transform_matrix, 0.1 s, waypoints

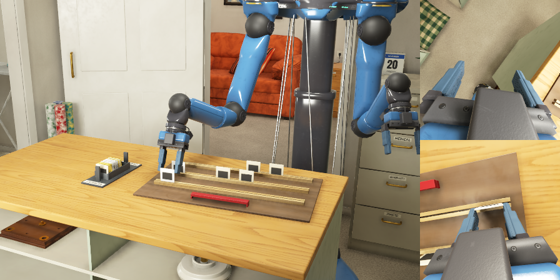R 605 -389 59, 43 0 -90, -2 -100 0, 49. L 411 344 147, 45 17 -88, 36 -93 0, 94. Base. Camera 1997 205 629, -91 -30 -30, -31 95 1
right matrix: 0.902 -0.017 0.432 0.605 -0.017 -1.000 -0.004 -0.389 0.432 -0.003 -0.902 0.059; gripper: 0.049
left matrix: 0.821 0.357 0.445 0.411 0.315 -0.934 0.170 0.344 0.476 0.001 -0.879 0.147; gripper: 0.094
base: 0.000 0.000 0.000

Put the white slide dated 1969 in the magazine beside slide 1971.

right matrix: 0.902 -0.017 0.431 0.603 -0.017 -1.000 -0.004 -0.398 0.431 -0.004 -0.902 0.099; gripper: 0.045
left matrix: 0.823 0.358 0.442 0.411 0.315 -0.934 0.170 0.343 0.474 -0.001 -0.881 0.147
base: 0.000 0.000 0.001
